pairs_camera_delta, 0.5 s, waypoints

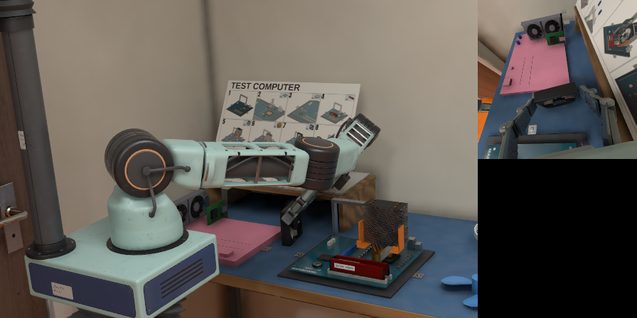R 147 132 1957, -52 71 48, 42 -28 87, 101. Base. Camera 726, -8 -96 -27

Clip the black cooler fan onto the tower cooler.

position x=+0 y=-2 z=-1 rotation rx=+0.1 ry=+0.6 rz=+0.1 grip=-17 | base forward=+0 left=+0 turn_left=+0.0
